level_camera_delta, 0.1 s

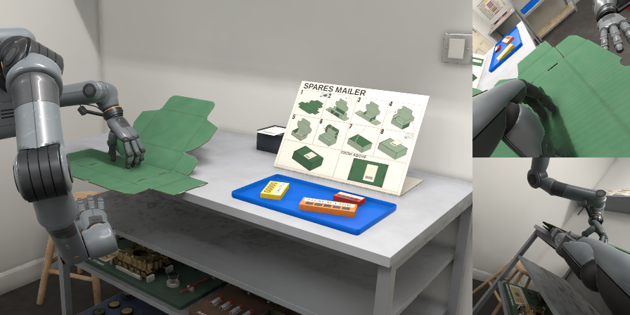R -389 620 1362, -22 74 63, -24 -67 70, 28, tips 58 103 74, 33 143 96, 6 153 101, -22 144 97. L -349 486 1633, -5 100 5, -80 -7 60, 62, tips 17 -7 124, 27 -85 124, 6 -85 124, -16 -87 121. Base. Camera 1307, 1 28 96, 100 -2 0

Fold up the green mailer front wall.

R501501501500500500499t501500500r500500500 L499507500500500502501t500500500i500499500m500499500r500500500 B500500500
